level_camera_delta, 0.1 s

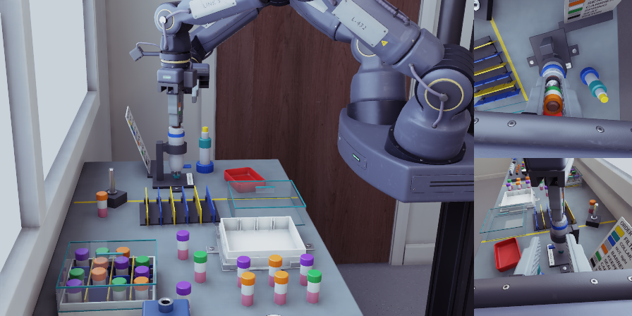R -116 351 1441, 2 35 -94, -100 1 -2, 34. L -126 375 1328, 1 100 0, 23 0 97, 18. Base. Camera 528, 1 33 94, 100 -3 0

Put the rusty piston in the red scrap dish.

R487493502490499500500 L500500500500500500482 B500500500
